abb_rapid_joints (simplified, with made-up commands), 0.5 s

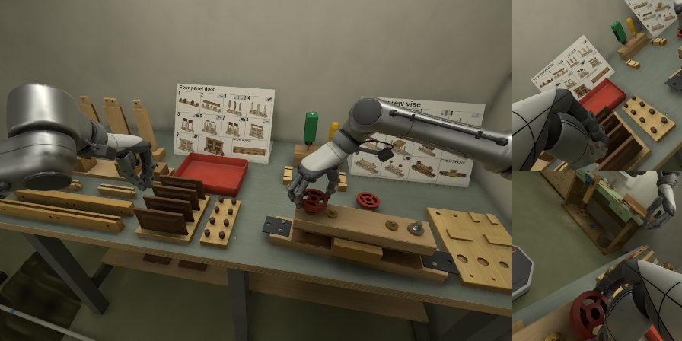R joints 70 60 -61 104 115 -68 -49, 597 -159 973, -1 -1 -100, -21 98 -1, 65, tips 12 11 134, 25 92 136, 6 91 136, -11 43 69. L joints 60 78 -51 135 64 -69 55, 573 240 1053, 0 0 -100, -94 34 0, 0, tips 18 -45 134, 26 -55 135, 6 -53 135, -11 -45 65. Torso joints 702. Base. Head -1 37. Camera 143 -2 1414, 79 -2 -61, -2 -100 0
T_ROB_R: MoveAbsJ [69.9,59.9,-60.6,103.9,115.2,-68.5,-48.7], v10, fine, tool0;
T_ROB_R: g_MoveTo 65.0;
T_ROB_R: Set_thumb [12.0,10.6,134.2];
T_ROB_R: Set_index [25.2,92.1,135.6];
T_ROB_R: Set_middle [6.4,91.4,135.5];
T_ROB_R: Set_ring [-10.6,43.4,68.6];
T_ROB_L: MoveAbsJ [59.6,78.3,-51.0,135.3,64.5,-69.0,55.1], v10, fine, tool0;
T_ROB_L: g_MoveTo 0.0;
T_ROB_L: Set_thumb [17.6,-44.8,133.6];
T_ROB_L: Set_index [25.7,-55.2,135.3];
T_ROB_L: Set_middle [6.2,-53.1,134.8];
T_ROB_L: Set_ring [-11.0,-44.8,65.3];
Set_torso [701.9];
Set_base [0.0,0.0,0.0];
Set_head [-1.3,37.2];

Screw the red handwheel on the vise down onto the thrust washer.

T_ROB_R: MoveAbsJ [64.5,67.8,-66.3,126.7,64.0,-53.6,34.3], v200, fine, tool0;
T_ROB_R: g_MoveTo 49.3;
T_ROB_R: Set_thumb [12.9,21.8,133.0];
T_ROB_R: Set_index [25.6,86.2,135.6];
T_ROB_R: Set_middle [6.4,84.4,134.5];
T_ROB_R: Set_ring [-10.6,44.5,62.8];
T_ROB_L: MoveAbsJ [59.7,78.3,-50.9,135.2,64.7,-69.2,55.0], v10, fine, tool0;
T_ROB_L: Set_thumb [18.0,-47.7,132.6];
T_ROB_L: Set_index [25.1,-53.4,134.4];
T_ROB_L: Set_middle [6.1,-53.2,134.3];
T_ROB_L: Set_ring [-11.0,-45.1,65.3];
Set_torso [700.5];
Set_head [-1.4,37.2];
